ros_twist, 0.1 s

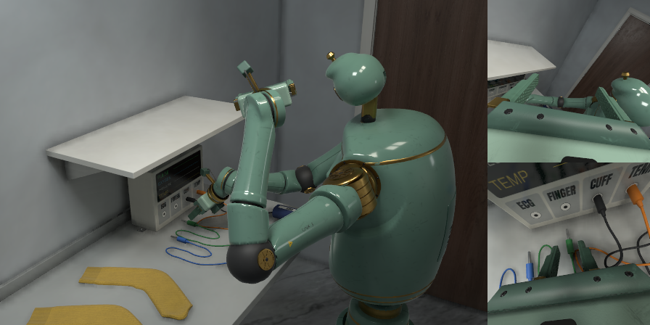R 633 -56 52, 67 -11 -74, -16 -99 0, 36. L 310 170 561, 33 -94 -7, -90 -34 29, 110. Base. Camera -86 1271 868, 35 -85 -39, -93 -38 0

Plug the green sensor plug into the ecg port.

right_twist: {linear: {x: 0.038, y: -0.009, z: -0.066}, angular: {x: 0.00, y: 0.00, z: 0.00}}
right_gripper: {position: 0.031}
left_twist: {linear: {x: 0.000, y: 0.000, z: 0.000}, angular: {x: 0.00, y: 0.00, z: 0.00}}
left_gripper: {position: 0.110}
cmd_vel: {linear: {x: 0.000, y: 0.000}, angular: {z: 0.00}}
